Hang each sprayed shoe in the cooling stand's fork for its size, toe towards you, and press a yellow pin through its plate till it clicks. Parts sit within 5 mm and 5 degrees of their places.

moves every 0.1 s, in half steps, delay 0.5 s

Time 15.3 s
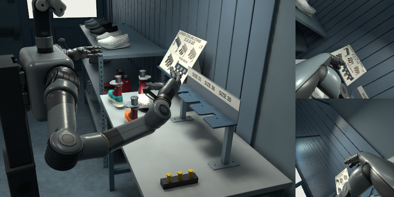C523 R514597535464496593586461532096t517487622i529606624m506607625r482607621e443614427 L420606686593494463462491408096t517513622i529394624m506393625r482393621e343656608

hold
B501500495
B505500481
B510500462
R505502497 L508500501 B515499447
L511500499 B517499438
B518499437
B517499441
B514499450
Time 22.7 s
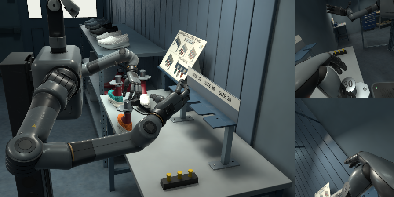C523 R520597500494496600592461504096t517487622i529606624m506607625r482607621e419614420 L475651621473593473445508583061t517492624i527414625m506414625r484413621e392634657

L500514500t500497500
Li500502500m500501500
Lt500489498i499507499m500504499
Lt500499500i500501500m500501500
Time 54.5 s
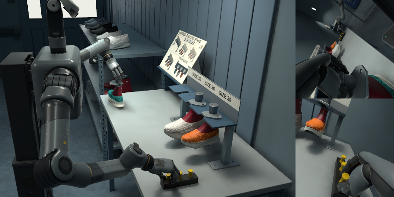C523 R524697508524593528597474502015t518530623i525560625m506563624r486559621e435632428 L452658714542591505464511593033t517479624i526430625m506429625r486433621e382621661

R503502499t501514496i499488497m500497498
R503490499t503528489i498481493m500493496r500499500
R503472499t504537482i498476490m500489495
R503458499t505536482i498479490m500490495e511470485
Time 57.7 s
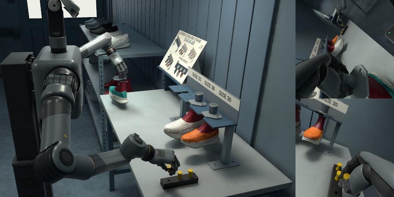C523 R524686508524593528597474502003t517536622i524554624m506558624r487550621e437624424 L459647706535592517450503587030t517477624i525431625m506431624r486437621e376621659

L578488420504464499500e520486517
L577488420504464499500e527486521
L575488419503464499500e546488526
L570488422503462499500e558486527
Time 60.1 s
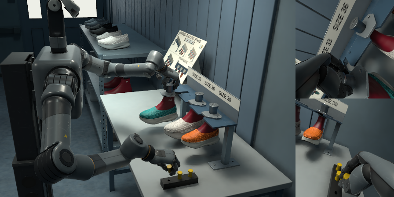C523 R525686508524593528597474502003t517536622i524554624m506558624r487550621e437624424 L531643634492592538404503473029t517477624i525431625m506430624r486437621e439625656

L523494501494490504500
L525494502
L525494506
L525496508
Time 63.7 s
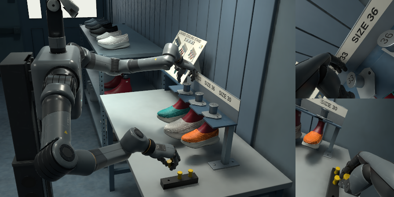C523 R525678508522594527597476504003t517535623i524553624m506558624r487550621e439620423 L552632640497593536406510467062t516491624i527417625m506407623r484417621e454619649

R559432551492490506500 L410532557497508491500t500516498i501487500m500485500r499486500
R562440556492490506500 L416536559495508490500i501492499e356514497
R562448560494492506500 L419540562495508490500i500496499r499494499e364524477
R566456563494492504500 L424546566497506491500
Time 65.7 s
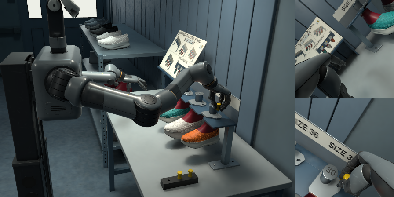C523 R582638560502599511595494530003t517536623i524553624m506558624r487550621e500605476 L484671693529592526408534482096t517512622i529395624m506393625r482393621e364630646

R501500503
R501500504
hold
hold
hold
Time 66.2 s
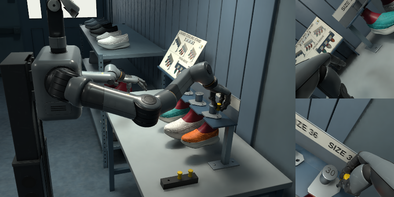C523 R582638559503599511595494530003t517536623i524553624m506558624r487550621e500605476 L484671693529592526408534481096t517512622i529395624m506393625r482393621e364630646

R501504496497500501500
R502512494496498501500t507533483m500482489
R501518498496498501500
R500520500
R500520500
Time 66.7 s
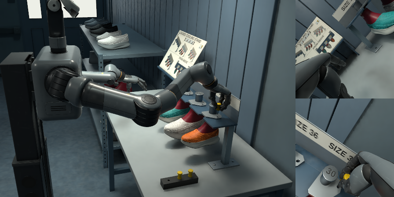C523 R582638560503599511595494530003t517536623i524553624m506558624r487550621e501606477 L484671693529592526408534481096t517512622i529395624m506393625r482393621e364630646

R498522499
R498522499
R498526499
R500526500
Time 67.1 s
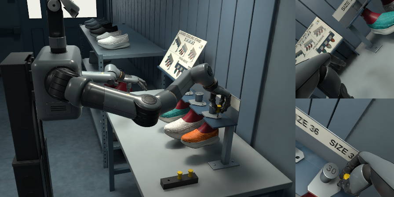C523 R582641559502600509595495531003t518536623i524553624m506558624r487550621e501606478 L484671693529592526408534481096t517512622i529395624m506393625r482393621e364630646

R499526497
R499526497
R501518498
R501504498t505533484i499487494
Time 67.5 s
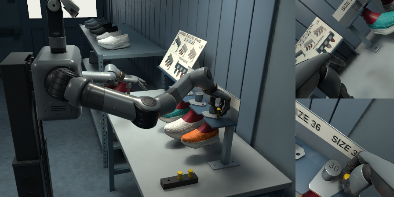C523 R582645560503600509595495531003t518536622i524553624m506558624r487550621e500608478 L484671693529592526408534481096t517512622i529395624m506393625r482393621e364630646

R501496498
R501494498
hold
hold
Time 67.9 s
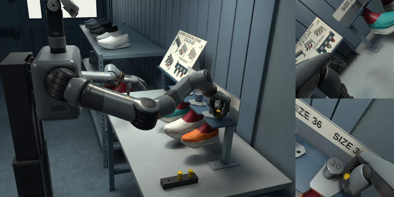C523 R582647560503600509595494531003t518536622i524553624m506558623r487550621e500609478 L484671693529592526408534481096t517512622i529395624m506393625r482393621e364630646

Rt503525490i499490496m500486492
R500496500t501509497i500496499m500495498
Rt500499500i500501500m500501500r500501500
Ri500501500r500502500
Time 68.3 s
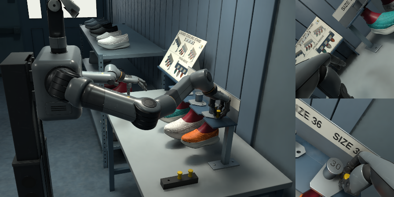C523 R582647560502600508595495531003t518536623i524553624m506558624r487550621e500609478 L484671693529592526408534481096t517512622i529395624m506393625r482393621e364630646

Rt500499500i500502500m500502500r500503500
R499496497t500499500i500502500m500502500r500503500
R499480497t500495500i501508500m500506500r499507500
R495462496t500489500i502516500m500511500r498517500
R484450491501502496500t500488500i502518499m500511500r499515500e500482479
R468452481504504493500i501512499e495486458
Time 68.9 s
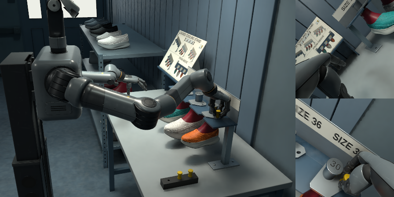C523 R582646560502600509595495531007t517533623i524555624m506560624r487551621e500609478 L484671693529592526408534481096t517512622i529395624m506393625r482393621e364630646

R445474457509510486500t499497500i500503500m500502500r499506500
R424500435511518478500i500498500
R417524425513522479500
R419538425512522483500t500501500i500498500
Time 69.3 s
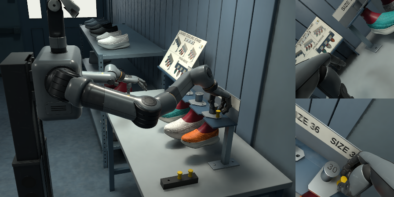C523 R582640559503600509595494530025t517526623i525567625m506569624r486563621e500607477 L484671693528592526408534481096t517512622i529395624m506393625r482393621e364630646

R426552430511520487500
R433564434510520489500e428530430 L499502504
R441572437507522492500
R445576436506520494500
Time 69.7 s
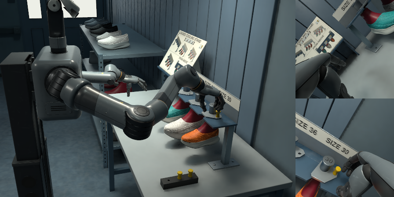C523 R569636549517597514596480520036t517521623i526573624m506573624r485572621e494609461 L484671693529592526408534481096t517512622i529395624m506393625r482393621e364630646

R449584437507518498500
R454588441508518501500e437522467 L501500498
R458592448508518502500e445520476
R464594455505516504500e452522485
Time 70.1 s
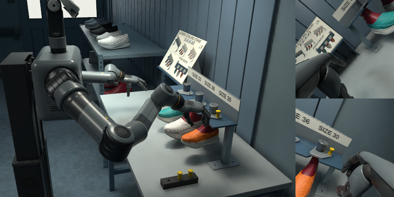C523 R554648533530593519595469502034t517521623i526572624m506572624r485572621e479617443 L484671693529592526408534481096t517512622i529395624m506393625r482393621e364630646

R472586464504512506500e463520492
R478576472504508508500
R485558482504506508500
R491540489503504505500
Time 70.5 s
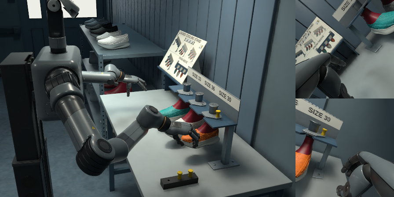C523 R543666520535592519594467487034t517521623i526572624m506572624r485572621e464623434 L484671693529592526408534481096t517512622i529395624m506393625r482393621e364630646

R496520494501502503500
hold
hold
hold
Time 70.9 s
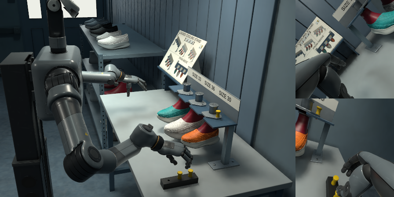C523 R537684513532593520594472478034t517521623i526572624m506572624r485572621e455627432 L484672693529592526408534481096t517512622i529395624m506393625r482393621e364630646

hold
R502514501
R502530501
R500536500
R500534500
R500528500e502508507
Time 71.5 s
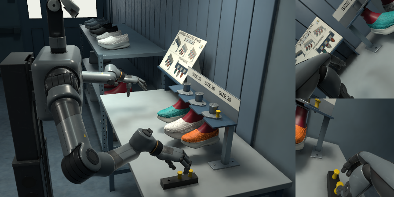C523 R536687512531593520594474476034t517521623i526572624m506572624r485572621e454629432 L484672693529592526408534481096t517512622i529395624m506393625r482393621e364630646

R500522500
R500512500
hold
hold
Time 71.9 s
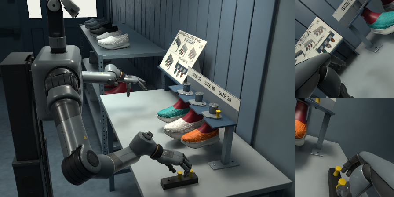C523 R536692512531593520594474476034t517521623i526572624m506572624r485572621e453632433 L484672693529592526408534481096t517512622i529395624m506393625r482393621e364630646

Rt500498501
Rt500500501i500499501m500498501r500497500
R501506498t500503500i500497500m500496500r500495500
R501508498499500502500t500504500i500496500m500495500r500495500
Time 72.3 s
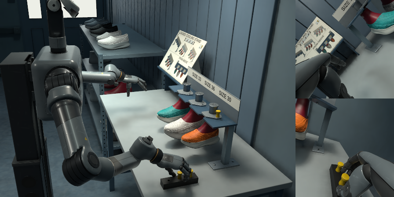C523 R536697512531593520594474477033t517522623i526572624m506572624r485572621e453633434 L484671693529592526408534481096t517512622i529395624m506393625r482393621e364630646

R503508497t500504500i500495500m500494500r500495500
Rt499503500i500496500m500495500r500495500
Rt499502500i500496500m500495500r500495500
Rt499502500i500495500m500495500r500495500
Rt499502500m500495500r500495500
Rt499502501i500495500m500495500r500495500
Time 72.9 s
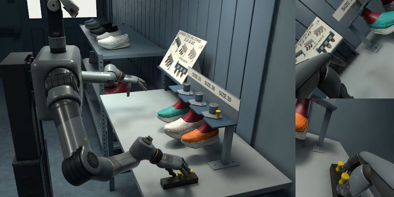C523 R536697512530593520594474477027t518526623i526569624m506569625r486568621e453633434 L484671693529592526408534481096t517512622i529395624m506393625r482393621e364630646

Rt499503501i500495500m500495500r500495500
Rt499498500i500495500m500495500r500495500
Ri500499500m500494500r500495500
Rt500508498i500495499m500498499
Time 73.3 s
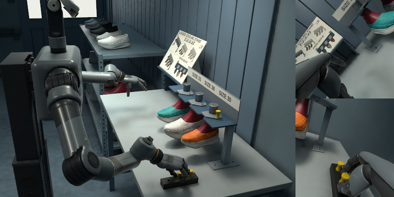C523 R536697512530593520594475477017t518529623i525564625m506563625r486562621e453633434 L484672693529592526408534481096t517512622i529395624m506393625r482393621e364630646

Rt502523493i499488496m500496497
R498502499t504536485i498481492m500492495r500499500
R501488498t504537482i498480490m500490494
R503470499t505536482i498479490m500488494r500499500
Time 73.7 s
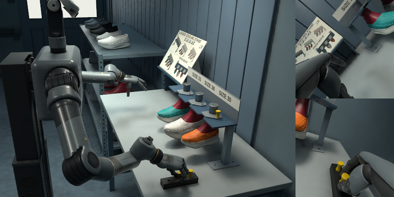C523 R536697512530593520594475477010t517531624i525560625m506557625r487556621e453633434 L484671693529592526408534481096t517512622i529395624m506393625r482393621e364630646

R503456499i498480491
R504452499i499482492r500499500
R504460499m500486493
R500472500t506529487i499486494m500488494e506484494
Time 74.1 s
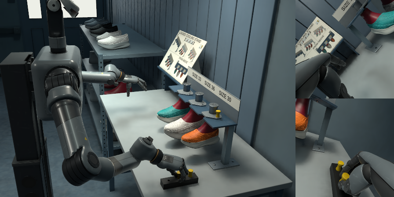C523 R536698512530593520594475477006t517534623i524557625m506556625r487553621e453633434 L484671693529592526408534481096t517512622i529395624m506393625r482393621e364630646

R500484500t506525490i499488495m500489495
hold
hold
hold
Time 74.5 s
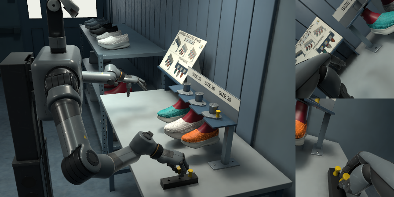C523 R536690512530593520594475477004t515535623i524555624m506557625r487552621e453630433 L484671693529592526408534481096t517512622i529395624m506393625r482393621e364630646

R499478502
R501450504499500502500
R504424514499498504500e523468493
R508408526498498506500e536466499
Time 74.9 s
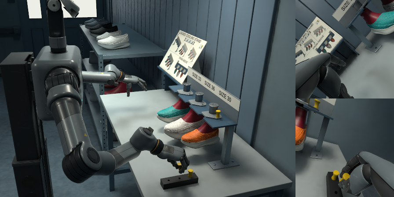C523 R536686512530593520594475477005t516535623i524556624m506557625r487551621e454628432 L484672693529592526408534481096t517512622i529395624m506393625r482393621e364630646

R513402538498498508500t506529487i499486494m500488494
R517406552498498508500
R521414566498496508500t506531486i499485494m500487494
R526422576496496507500
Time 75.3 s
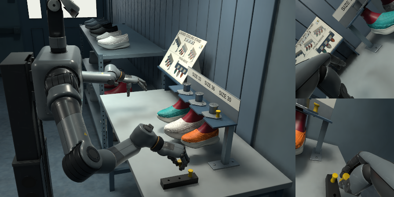C523 R536681512530593520594475477005t516535623i524556624m506557625r487551621e455626431 L484671693529592526408534481096t517512622i529395624m506393625r482393621e364630646

R530430583496498507500t507532485i499484493m500486493e585500576
R532440590498498506500t507533483i499483492e582494585
R535450593498498506500t507535482i499482491m500485492e573492591
R536458596498498506500e567488599
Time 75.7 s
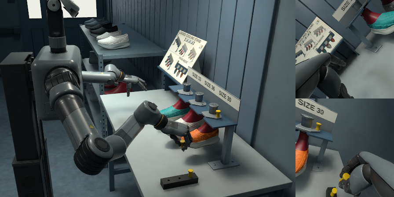C523 R539660520525595519595479478005t516535623i524556624m506557625r487551621e465621434 L484671693529592526408534481096t517512622i529395624m506393625r482393621e364630646

R537466598498498506500t507534483e558484601
R539472601499498504500e549478602
R541478602499498504500
R545484601499498504500
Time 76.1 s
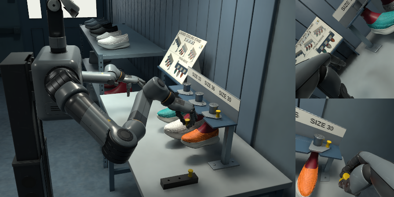C523 R545645538520596517597484481004t517535623i524556624m506557625r487551621e482622450 L484672693529592526408534481096t517512622i529395624m506393625r482393621e364630646

R548494600499498502500
R547500595500498500500
R544506584502498501500
R540508570
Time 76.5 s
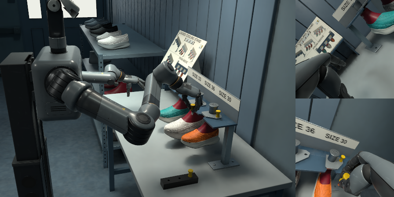C523 R553637560515598516598488482004t517536623i524556624m506557625r487551621e495618473 L484672693528592526408534481096t517512622i529395624m506393625r482393621e364630646

R532510550
R523510533501500498500 L501498498
R513506513
hold
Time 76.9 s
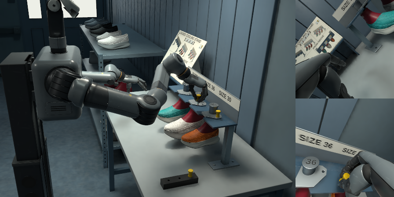C523 R563636582512598514598491484004t517536623i524556624m506557625r487551621e500612496 L484672693528592526408534481096t517512622i529395624m506393625r482393621e364630646

hold
Ri499483492m500484491
hold
R501504503496500501500
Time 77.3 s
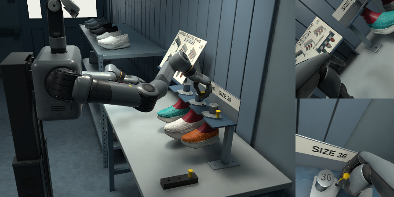C523 R570637595511598514598491485004t517536623i524556624m506557625r487551621e499607511 L484672693529592526408534481096t517512622i529395624m506393625r482393621e364630646

R501508503492500499500
R502508501490500499500
R502510501492500499500
R500512500496500501500e500494506
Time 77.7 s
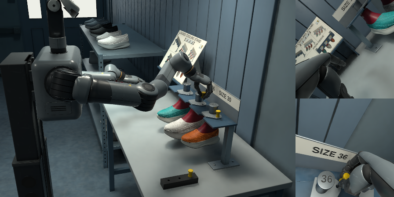C523 R571638595511598515598491485004t517536623i524556624m506557625r487551621e498607511 L484671693529592526408534481096t517512622i529395624m506393625r482393621e364630646

R501518498
R501520498
R500522500
R500520500
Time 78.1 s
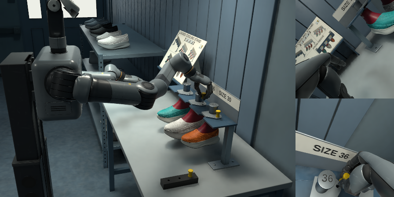C523 R571639595512599510598490485004t517536623i524556624m506557625r487551621e498607514 L484671693529592526408534481096t517512622i529395624m506393625r482393621e364630646

R501524498
R503526499
R503528499
R503526499
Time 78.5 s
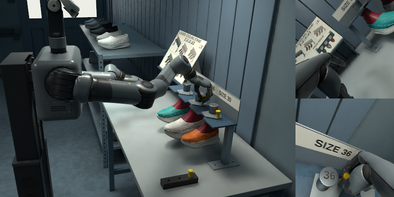C523 R571643595511599508598490485004t517536623i524556624m506557625r487551621e498607515 L484671693529592526408534481096t517512622i529395624m506393625r482393621e364630646

hold
R503506499
R503498499 L502502501500502500500
R503496499 L502500501
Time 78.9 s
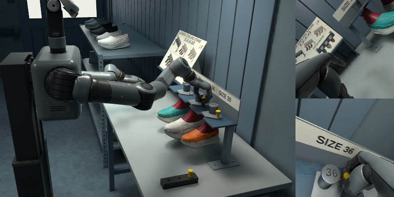C523 R571645595512599508598489485004t518536623i524556624m506557625r487551621e497608515 L484671693529592526408534481096t517512622i529395624m506393625r482393621e364630646

hold
hold
hold
R503498499t502518494i499491497m500491496
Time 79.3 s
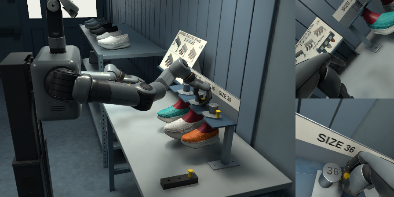C523 R571646595512599508598489485004t518536623i524556624m506557625r487551621e497609515 L484671693529592526408534481096t517512622i529395624m506393625r482393621e364630646

Rt500501500i500499500m500499500
Rt500499500i500501500m500501500r500501500
R500500500t500499500i500501500m500502500r500502500
Rt500499499i500502499m500503499r500503500
R500498500t500499499i500503499m500503499r500504500
R499482497t500493500i501510500m500510500r499511500
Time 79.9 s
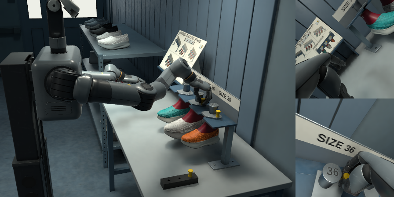C523 R571646595511599508598490485005t518535623i524556624m506556625r487551621e497609515 L484671693529592526408534482096t517512622i529395624m506393625r482393621e364629647

R497462497t499487500i501514501m500513500r499515500
R492450493501500498500t499490500i501510501m500510500r499512500
R482448484499500496500t499495500r499510500e512486470
R466458455501498490500e517506430 L498500499
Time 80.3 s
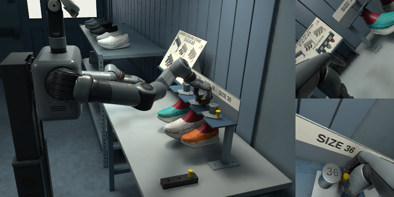C523 R571646595511599508598490485010t518532623i525558624m506559625r487553621e497609515 L484671693529592526408534482096t517512622i529395624m506393625r482393621e364629647

R453470424503496484500e514528393
R452490402503494484500e502538377 L501498496
R456506395502494486500e490536375
R464522398504494489500e478534379
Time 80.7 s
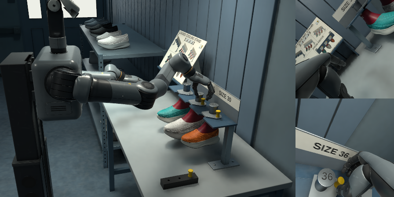C523 R570638594513599508598489485034t517521623i526571624m506572624r486568621e498607513 L484671693529592526408534482096t517512622i529395624m506393625r482393621e364629647

R471534402504494489500e467532382
R474542405505494491500e457528387
R478550407504494493500e449522393 L497500501
R482558408506494496500e440516399
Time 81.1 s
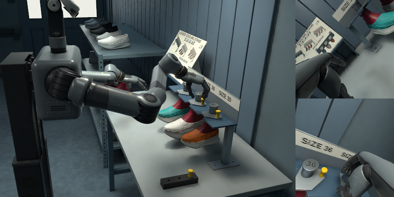C523 R561633577524597511597478488034t517521623i526571625m506572624r485572621e500611493 L484671693529592526408534482096t517512622i529395624m506393625r482393621e364629646

R485562411505494497500e436510406 L501498498
R487566416505494497500e435502416
R490572421504494499500
R490578427504494501500
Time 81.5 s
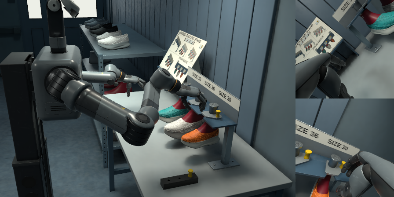C523 R555640556531594516595470492034t517521623i526571625m506572624r485573621e494618467 L484672693529592526408534482096t517512622i529395624m506393625r482393621e364629646

R491582432505494504500
R493586437505494504500
R493586443503494503500e461502472
R494580454503494505500
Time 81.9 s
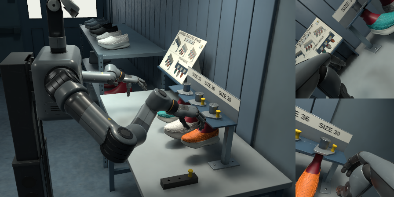C523 R552654537533592521594468495034t517521623i526571625m506572624r485573621e480620446 L484671692529592526408534482096t517512622i529395624m506393625r482393621e364629646

R496570467502496507500
R497552478503498505500
R498536487
R498518493501500503500
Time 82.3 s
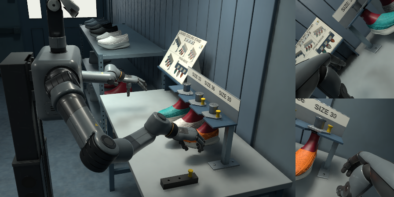C523 R549672522530592525595470499034t517521623i526571625m506572624r485573621e467621435 L484671692529592526408534482096t517512622i529395624m506393625r482393621e364629646

R501506498499500502500
R500500500
hold
hold
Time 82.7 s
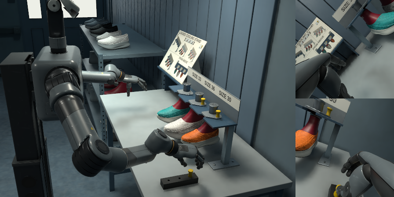C523 R548686516525593528596473501034t517521623i526571625m506572624r485573621e462623432 L484671693529592526408534482096t517512622i529395624m506393625r482393621e364629647

hold
R500514500
R502528501
R500534500
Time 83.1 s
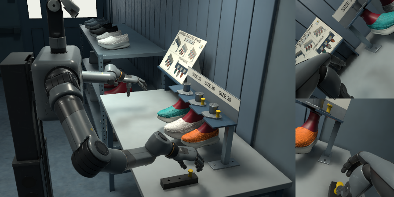C523 R548688515525593528597474501034t517521623i526571625m506572624r485573621e461623432 L484671693529592526408534482096t517512622i529395624m506393625r482393621e364629647

R500534500
R500528500e501512509
R499520502
R500512500
hold
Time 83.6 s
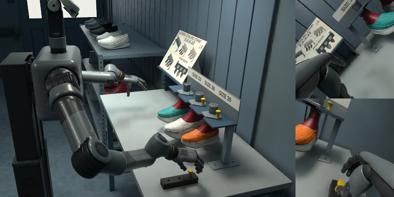C523 R548691515525593528597474501034t517521623i526571625m506572624r485573621e461625433 L484671693529592526408534482096t517512622i529395624m506393625r482393621e364629647

hold
Rt500499501
Rt500501501i500498500m500498500r500497500
R501506498498500499500t500504500i500496500m500495500r500495500
